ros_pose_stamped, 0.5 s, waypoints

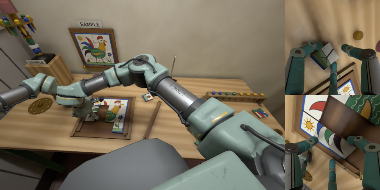R 541 113 40, 35 -1 -94, -84 43 -32, 78, tips 0 -46 147, 41 24 147, -41 23 147. L 687 206 22, 40 -10 -91, 89 -22 41, 55, tips 0 33 147, 34 -15 147, -34 -15 147. Base. Head -21 47. Camera 101 -27 567, 63 -25 -73, -36 -93 0
right_pose: {position: {x: 0.5408, y: 0.1125, z: 0.0395}, orientation: {x: -0.526, y: 0.832, z: -0.099, w: 0.149}}
right_gripper: {position: 0.0776}
right_thumb: {thumb_x: 0.0000, thumb_y: -0.0461, thumb_z: 0.1467}
right_index: {index_x: 0.0409, index_y: 0.0236, index_z: 0.1469}
right_middle: {middle_x: -0.0408, middle_y: 0.0233, middle_z: 0.1466}
left_pose: {position: {x: 0.6870, y: 0.2056, z: 0.0222}, orientation: {x: 0.770, y: 0.604, z: 0.127, w: 0.166}}
left_gripper: {position: 0.0550}
left_thumb: {thumb_x: 0.0000, thumb_y: 0.0327, thumb_z: 0.1467}
left_index: {index_x: 0.0336, index_y: -0.0151, index_z: 0.1473}
left_middle: {middle_x: -0.0338, middle_y: -0.0153, middle_z: 0.1475}
base: {forward: 0.0000, left: 0.0000, turn_left: 0.000}
head: {pan: -0.367, tilt: 0.820}

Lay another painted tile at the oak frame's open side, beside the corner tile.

right_pose: {position: {x: 0.5384, y: 0.1064, z: 0.0556}, orientation: {x: -0.525, y: 0.832, z: -0.099, w: 0.149}}
right_gripper: {position: 0.0764}
right_thumb: {thumb_x: 0.0000, thumb_y: -0.0456, thumb_z: 0.1465}
right_index: {index_x: 0.0395, index_y: 0.0226, index_z: 0.1459}
right_middle: {middle_x: -0.0408, middle_y: 0.0234, middle_z: 0.1464}
left_pose: {position: {x: 0.6819, y: 0.2031, z: 0.0412}, orientation: {x: 0.770, y: 0.604, z: 0.126, w: 0.165}}
left_gripper: {position: 0.0415}
left_thumb: {thumb_x: 0.0000, thumb_y: 0.0330, thumb_z: 0.1469}
left_index: {index_x: 0.0230, index_y: -0.0185, index_z: 0.1459}
left_middle: {middle_x: -0.0216, middle_y: -0.0183, middle_z: 0.1458}
base: {forward: 0.0000, left: 0.0001, turn_left: 0.000}
